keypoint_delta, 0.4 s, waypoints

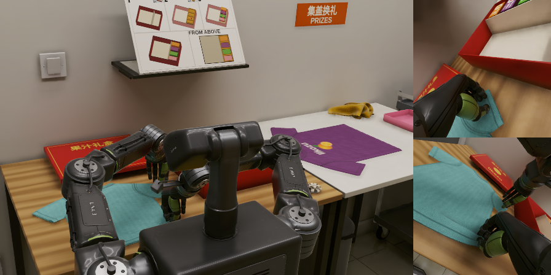R -68 716 1147, 0 100 0, -50 0 86, 1, tips 16 43 120, 21 58 124, 4 60 124, -12 60 122, -28 62 110. L -112 707 1353, 0 100 -1, -5 -1 -100, 13, tips 15 -33 124, 21 -60 126, 4 -60 126, -12 -61 122, -28 -62 109. Base. Camera 731, 1 37 93, 100 -4 0

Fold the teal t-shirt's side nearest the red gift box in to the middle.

R498501503498500504503500496t500505499i500494499m500498500r500497500l500497500 L500500503501501512500501490t500495499i500506500m500506500r500507500l500507500 B500500500
